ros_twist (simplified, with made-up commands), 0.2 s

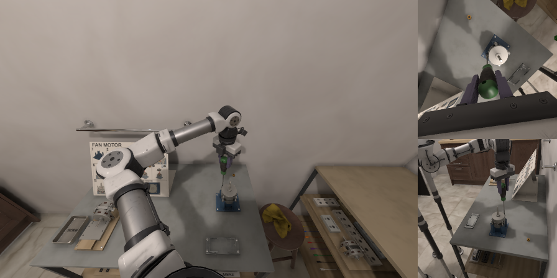R 666 -190 268, 0 0 -100, -85 -53 0, 33. Base. Camera 255 -20 713, 79 -19 -58, -23 -97 0

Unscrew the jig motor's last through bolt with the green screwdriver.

twist: {linear: {x: 0.001, y: 0.000, z: -0.003}, angular: {x: 0.00, y: 0.00, z: 0.00}}
gripper: {position: 0.024}
cmd_vel: {linear: {x: 0.000, y: 0.000}, angular: {z: 0.00}}
